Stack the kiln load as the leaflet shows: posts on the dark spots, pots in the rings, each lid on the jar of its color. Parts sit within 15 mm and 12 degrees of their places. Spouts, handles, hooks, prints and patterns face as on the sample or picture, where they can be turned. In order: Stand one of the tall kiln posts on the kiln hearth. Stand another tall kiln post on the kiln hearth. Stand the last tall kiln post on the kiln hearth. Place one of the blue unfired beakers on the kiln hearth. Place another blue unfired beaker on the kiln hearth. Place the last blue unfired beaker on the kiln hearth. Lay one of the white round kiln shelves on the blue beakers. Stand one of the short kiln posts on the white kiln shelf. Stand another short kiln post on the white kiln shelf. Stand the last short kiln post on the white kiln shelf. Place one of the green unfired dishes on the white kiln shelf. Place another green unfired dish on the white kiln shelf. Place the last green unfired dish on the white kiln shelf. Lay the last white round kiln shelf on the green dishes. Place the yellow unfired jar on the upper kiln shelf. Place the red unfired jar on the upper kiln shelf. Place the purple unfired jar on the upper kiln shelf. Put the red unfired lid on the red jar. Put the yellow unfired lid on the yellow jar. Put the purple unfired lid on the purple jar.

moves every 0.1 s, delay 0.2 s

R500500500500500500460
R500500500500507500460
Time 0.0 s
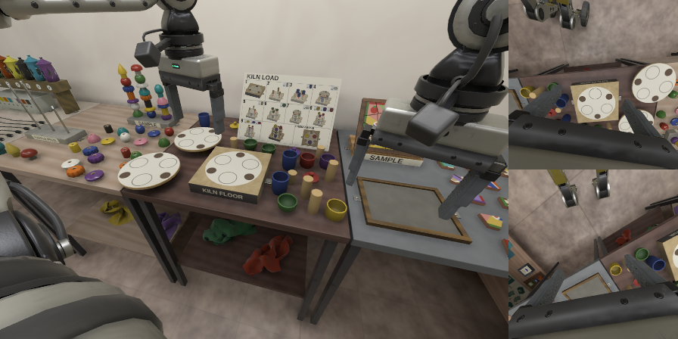C538 R554556304500600500417500556110e600507248 L473549351500600500417500555110e413498311 E533538

R500500500500518500460
R500500500500532500474
R500500500500544500500
R500500500500551500500e497489496
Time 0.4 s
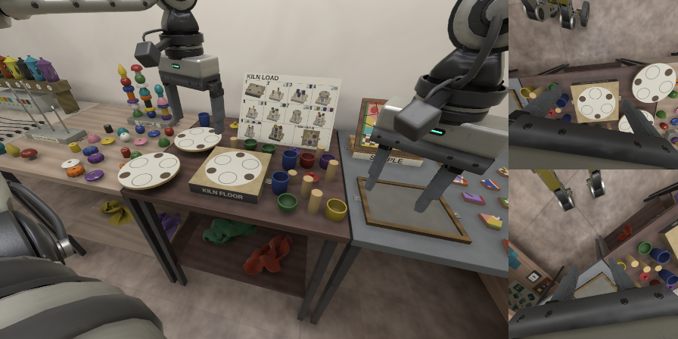C538 R554556304500600500435500576044e599506248 L473549351500600500417500555110e413498311 E533538

R500500500500554500500
R500500500500554500500
R500500500500554500500
R500500500500554500500e495486495
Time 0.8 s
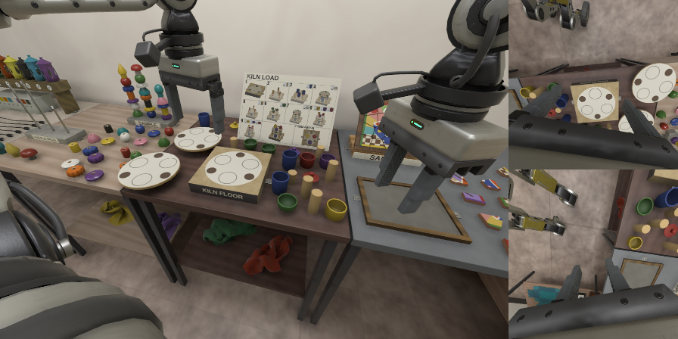C538 R554556304500600500508500600044e598501247 L473549351500600500417500555110e413498311 E533538

R500500500500554500500
R500499500500554500500
R500500500500554500500
R500500500500548500500
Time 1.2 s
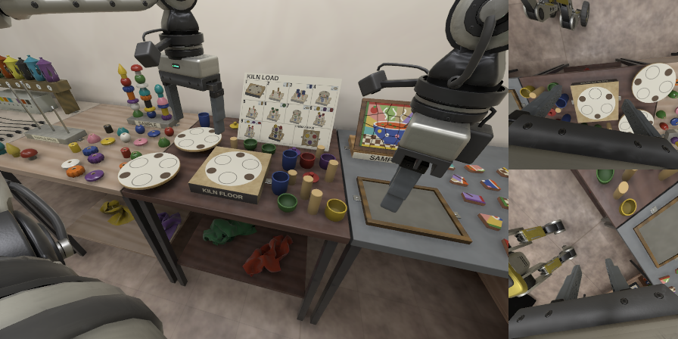C538 R554556304500600500579500562044e595496245 L473549351500600500417500555110e413498311 E533538

R500500500500537500500e493489496
R504499496501523500500
R511499490501510500500
R523499482503504500500
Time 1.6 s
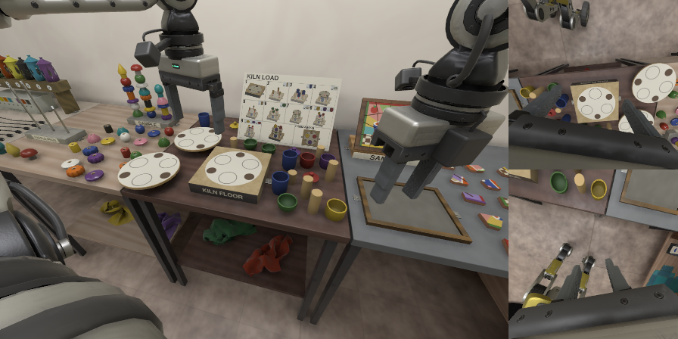C538 R554555303500600500599500510044e594492243 L473549351500600500417500555110e413498310 E533538

R534498474506503499500
R540497470510504499500
R541497469512506499500
R541497469513507498500
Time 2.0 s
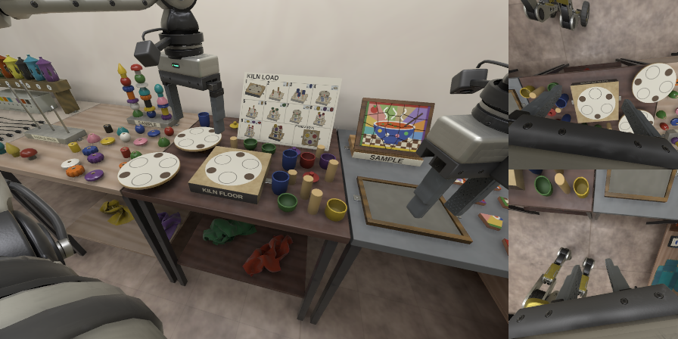C538 R568554293501600510600499504044e605492226 L473549351500600500417500555110e413498310 E533538

R541497470514507498500e522514435
R541497470515508499500
R541496469514508499500
R541496469514507498500
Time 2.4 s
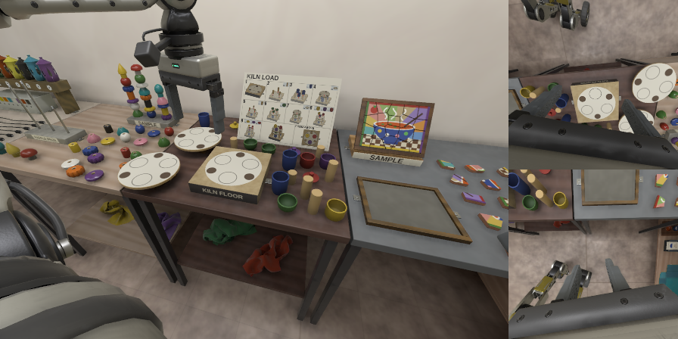C538 R586553279505595531600497492044e615499198 L473549351500600500417500555110e413498311 E533538

R541497470514507498500
R542496469514508498500
R542496469514508499500
R542496469512507499500
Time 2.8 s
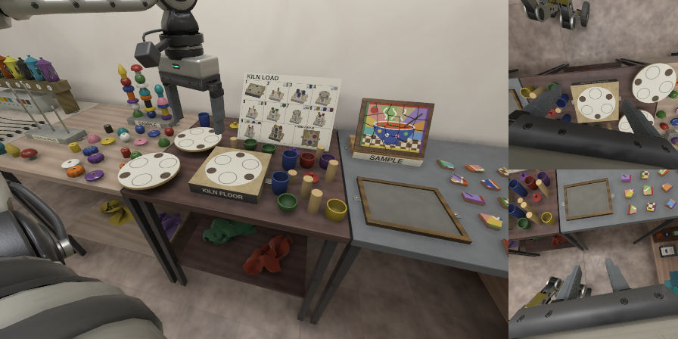C538 R604552265512586550598498480044e616521170 L473549351500600500417500555110e413498311 E533538

R541496468509506499500e481554471
R535497473506504499500e484542482
R525499480e489525490
R515499488e495510496
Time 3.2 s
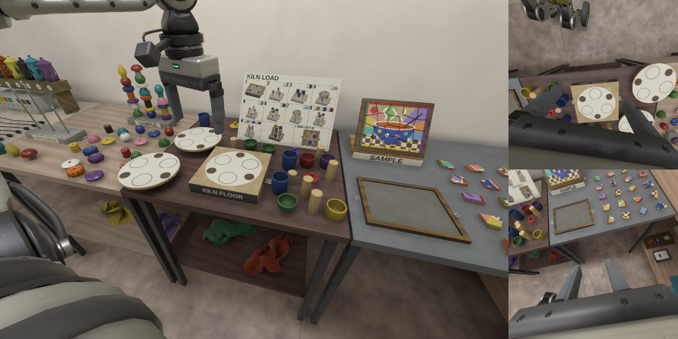C538 R620550252518577561596500472044e608545157 L473549351500600500417500555110e413498311 E533538

R506499496500500500500e498503497
R501500500
hold
hold
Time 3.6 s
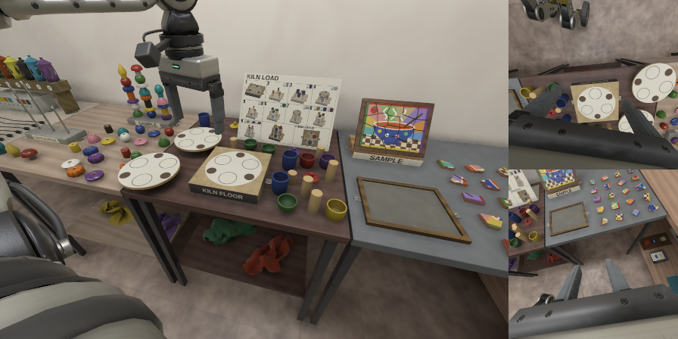C538 R624550249518577562596500472044e607548155 L473549351500600500417500555110e413498310 E533538

hold
L502500501501500499500
L505501501
L508502501502501497500
L512502503503502496500
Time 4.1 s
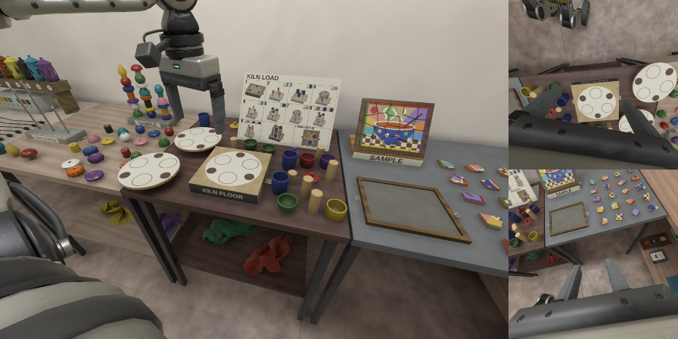C538 R624550249518577562596500472044e607547155 L474549351501600501417500555110e413498311 E533538

L515502504504502495500
L518502504505502494500
L519501505506502493500e501498499
L520500508508503492500e501497498
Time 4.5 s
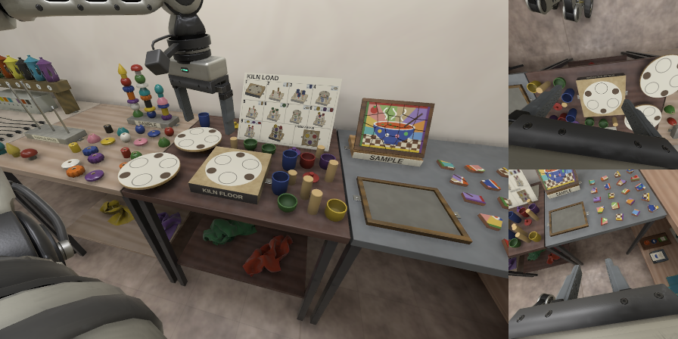C538 R624550249518577562596500472044e607547155 L480550352508599507419503558110e414498311 E533538

L521498511510503491500e499498498
L520496514512504490500e498499498
L518493518514505490500e496499496
L515489522517506490500e494500494
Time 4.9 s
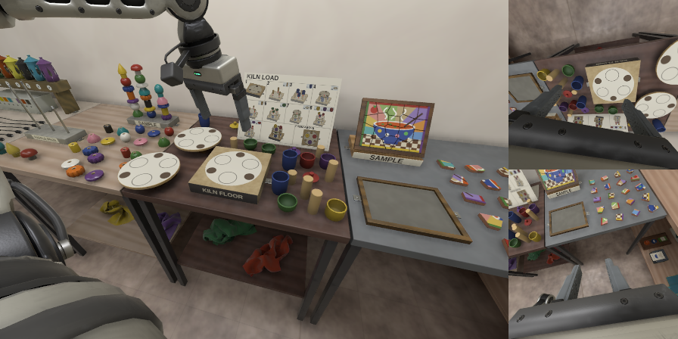C538 R624550249518577562596500472044e607547155 L489549357522595520422505563110e414497311 E533538

L513484525520507490500e492500492
L512480525523508490500e491500491
L512475523525509490500e490500491
L513470520525511490500e490500490
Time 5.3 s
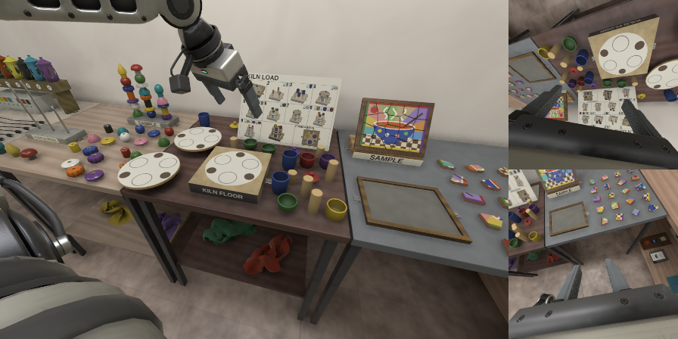C538 R624550249518577562596500472044e607547155 L495543367539581543430496571110e411496308 E533538

L513467516526513490500e490502490
L513463510528514491500e489503489
L511458504530515491500e488503488
L507453499533516492500e486505486
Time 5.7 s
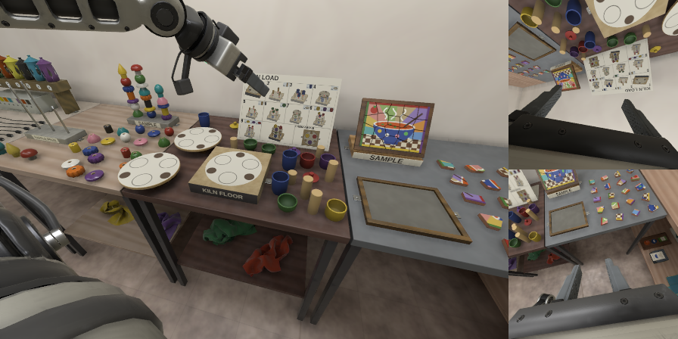C538 R624550249518577562596500472044e607547155 L501528374559552561442476578110e407497303 E533538

L500450496534515493500e485507484
L493452492534513496500e485509484
L489456489533512498500e484511484
L488463484531512500500e484514486
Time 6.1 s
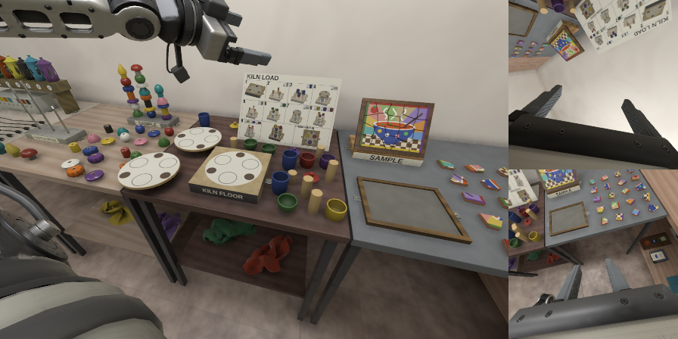C538 R624550249518577562596500472044e607547155 L501507373577514562455443568110e400499296 E533538

L488472479530512502500e485516487
L490481473529513505500e486518488
L491490469528514507500e487519489
L492500467526514509500e489518490
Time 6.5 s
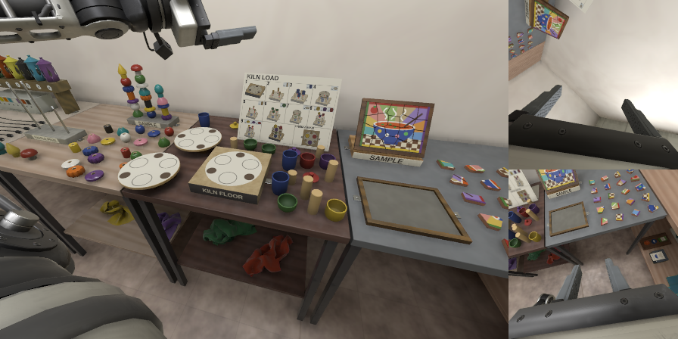C538 R624550249518577562596500472044e607547155 L496494363588490547468415542110e394506290 E533538

L493509466525514512500e490518490
L493515466525513515500e491517490
L492519468526511517500e492516490
L490523472525510518500e492516489
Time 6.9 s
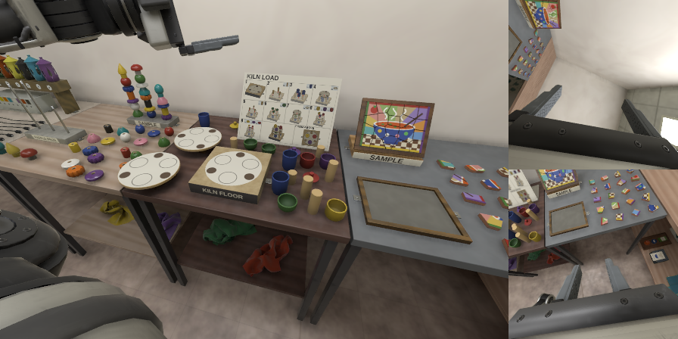C538 R624550249518577562596500472044e607547155 L492497348597493523490401510110e389514285 E533538

L488528476524509519500e493517490
L486532481522507520500e494516490
L484534486521505520500e495517491
L482535491519504521500e496519494
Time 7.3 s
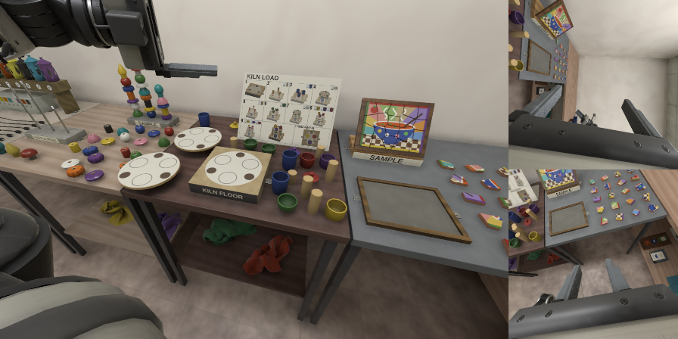C538 R624550249518577562596500472044e607547155 L487509338598514511517405473110e386521280 E533538

L480536496518503521500e497519495
L479535500516502521500e497519496
L478533503515501520500e498520498
Re500499500 L477531507513500519500e499518498
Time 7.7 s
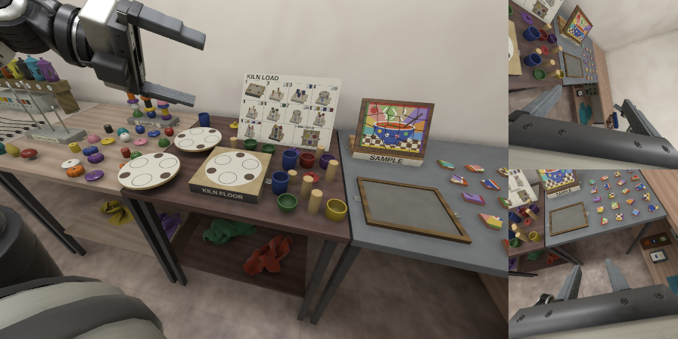C538 R624550249518577562596500472044e607547155 L478525335590540515542426448110e384530278 E533538

Re500499500 L476529509512498519500e500517499
L476526510511497518500e501517500
L476522512510497517500e500517500
L476520512509496516500e502515502
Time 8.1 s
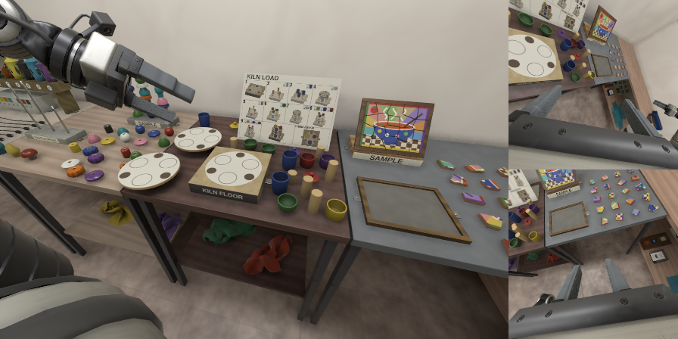C538 R624550249518577562596500472044e607547155 L468538339576560526560451437110e384538277 E533538

L478517512508495515500e502516503
L479514512507495514500e501513502
L480511511506496512500e502511503
L481509510506496511500e502511502
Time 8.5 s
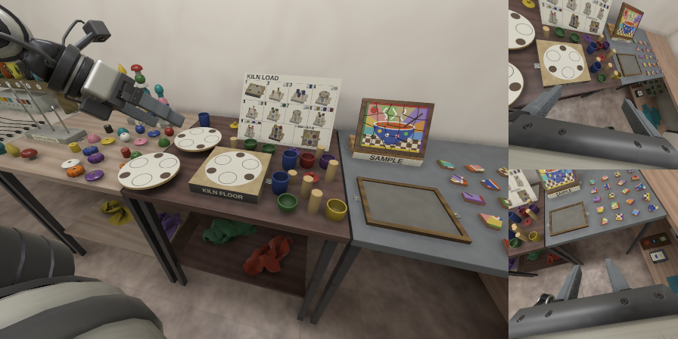C538 R624550249518577562596500472044e607547155 L458545344559571539573475437110e384544278 E533538

L483507509505495510500e503509504
L486505508504495508500e502509503
L488504507504496507500e502508503
L489503506503497506500e502507503
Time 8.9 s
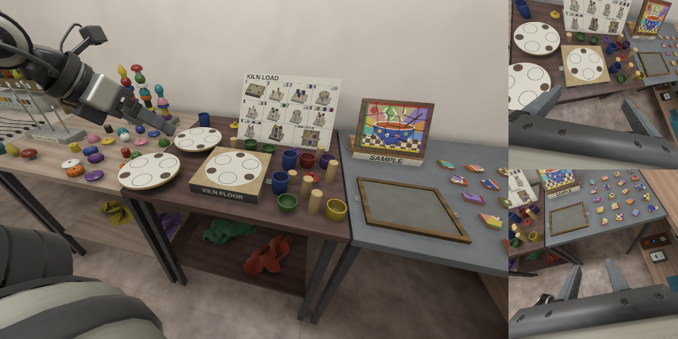C538 R624550249518577562596500472044e607547155 L451549348545575548580491440110e385549279 E533538

L491502505502497504500e502505503
L493502504502497503500e502503502
L495502502501498503500e501502501
L498500501
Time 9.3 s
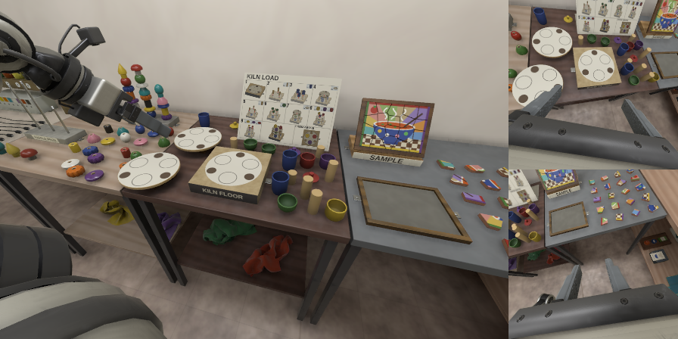C538 R624550249518577562596500472044e607547155 L447550351537576553583499444110e386551280 E533538

hold
L500500500
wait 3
B500500504
B501500511
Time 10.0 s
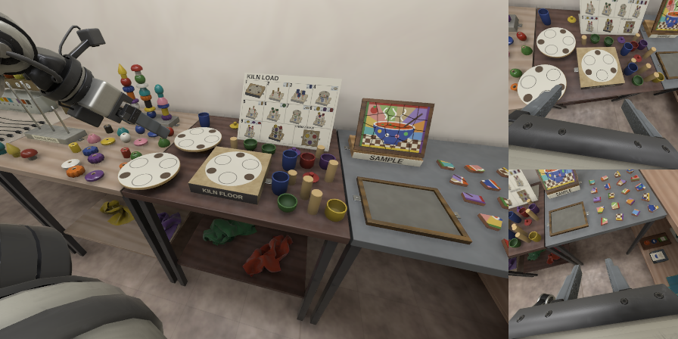C538 R624550249518577562596500472044e607547155 L446550351536577553583500444110e386551280 E533538

B502500519
B502500527
L499500500 B502500534
R499500500 B502500540
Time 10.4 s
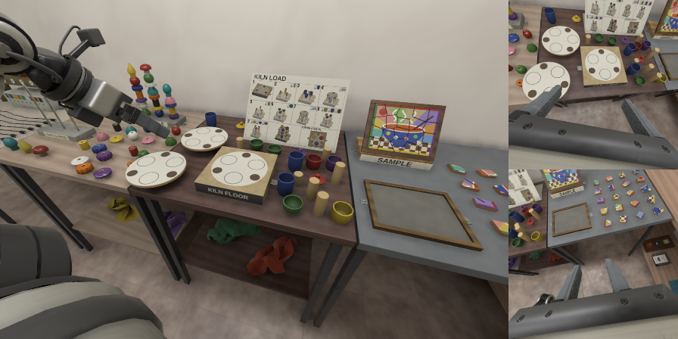C538 R624550249518577562596500472044e607547155 L446550351536577553583500444110e386551280 E533538

R499500501 B503500547
B504500553
B504500558
B504501563
